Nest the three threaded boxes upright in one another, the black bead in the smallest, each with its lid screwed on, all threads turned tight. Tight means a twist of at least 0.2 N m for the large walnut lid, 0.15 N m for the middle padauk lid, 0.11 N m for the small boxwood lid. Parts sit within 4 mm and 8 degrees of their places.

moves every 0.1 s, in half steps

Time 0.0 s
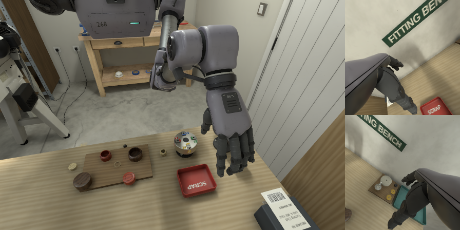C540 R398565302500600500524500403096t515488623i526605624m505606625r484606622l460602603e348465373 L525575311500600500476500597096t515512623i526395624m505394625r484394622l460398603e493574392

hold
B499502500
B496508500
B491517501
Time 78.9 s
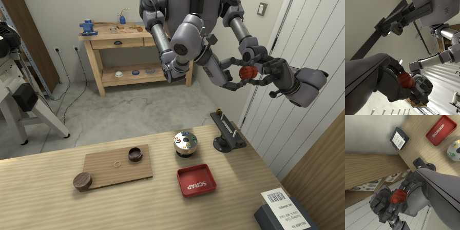C540 R560561378597503525508589455036t515522624i523573625m505573625r488543555l472541550e505591440 L568561380404499473514584447039t515480624i523425626m505428625r488457556l472460551e604576455

Lt501501500i500500499m500500499
Lt501501500i500499500
Lt500505500i500496500m500497500r500501501l500500501
Li501494500m500495500r500502505l500501504
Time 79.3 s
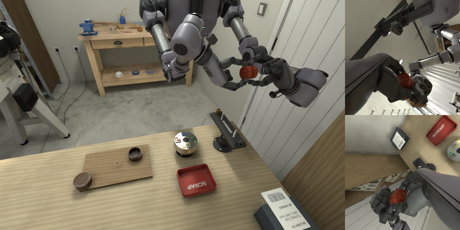C540 R560560378597503525509589455036t515522624i523573625m505573625r488543555l472541550e505591440 L568561380404499473514584447045t516483624i523422626m505424625r488457556l472460551e604576455

Li500496500m500495500r500503506
Li500500499m500496500r500502507l500501504
R500502500478500494500 L500500500522500506500i500502500m500499500r500501505l500501504
R500502500444500485500 L500500500558500515500m500501500r500500504l500501504
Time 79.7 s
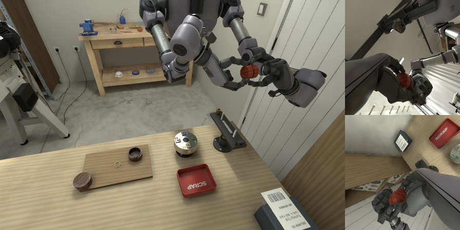C540 R560560377597503525511583445036t516522624i523573625m505572625r488543555l472541550e505592441 L568561379404500473512590457051t515486624i523421625m505420625r489460564l473461557e604578456

R501504504413500475500 L498502502588500523500l500501503
R501504504396500470500 L498500502606500528500
R498502502394502470500 L500498502606498530500
R498502500398502471500 L500498502602498530500
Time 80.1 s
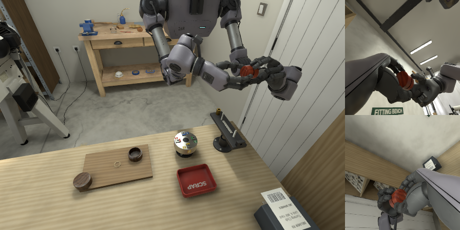C540 R561561378597500524524521405036t516522624i523573625m505572625r488543555l472541550e504603455 L568562380404502473493595529050t515486624i523421625m505421625r489460566l473462559e600598473

R498502500405502472500 L500498502596498530500
R498502498411502473500 L500498502591498527500
R500502498415502474500t502529491 L500496502587498525500
R500504498418500476500 L502494500584496524500
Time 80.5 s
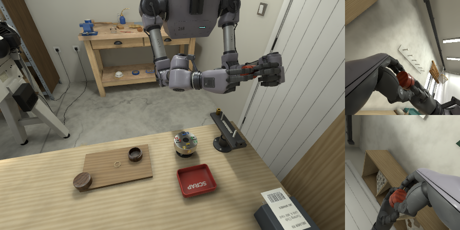C540 R561561378597498525521455414036t516522624i523573625m505572625r488543555l472541550e494609459 L568561380403500474478555581050t515486624i523421626m505421625r489460566l473462559e589608483

R500504498416500476500 L502494498584496524500
R497502496418500476500 L502496498582498524500
R499500496415500474500 L502498498586500523500
R497498496409500473500 L502496498590500523500
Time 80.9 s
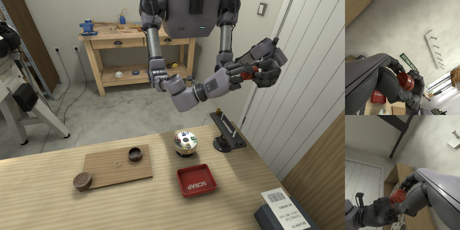C540 R561562378596497526511414450036t516522624i523573625m505572625r488543555l472541550e485605448 L568561380404499473473501596050t515486624i523421625m505421625r489460566l473462559e579607481

R497496496400500471500 L502496498597500525500
R497496496394498470500 L500498498606500528500
R500496498390498469500 L501498496610500529500
R500496498396498472500 L501498496601500527500
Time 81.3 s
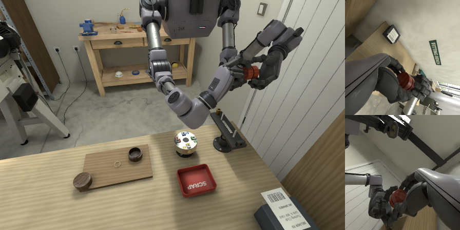C540 R561561377596496528487406532036t516522624i523573625m505572625r488543555l472541550e489585429 L568561379404499472483423561050t515486624i523421625m505421625r489460566l473462559e581597468

R500496500418498480500 L502500500582502520500
R498498502455496491500 L500500500545502509500
R499498504483496497500 L500500500
hold
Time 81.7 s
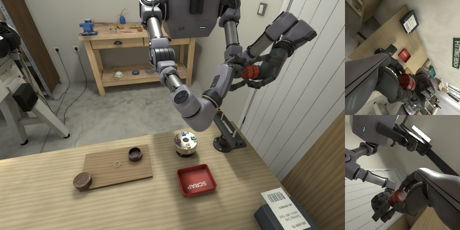C540 R561561377595497530480420557036t516522624i523573625m505572625r488543555l472541550e492568419 L568561379404500472489408537050t515486624i523421625m505421625r489460566l473462559e585590461

hold
hold
hold
hold
R500500498 L502498502t500498500i500503500m500502500
